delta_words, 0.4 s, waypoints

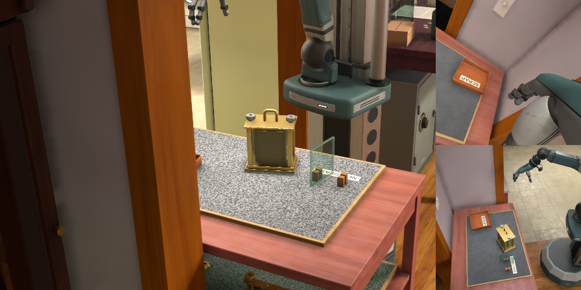R -49 540 2001, 0 100 -1, -73 0 -68, 96, tips 15 -12 123, 21 106 124, 4 106 125. Base. Camera 897, -2 43 90, 100 5 0

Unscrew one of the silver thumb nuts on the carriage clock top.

R left 2 down 2 near 4 tipaway 0 B576505578
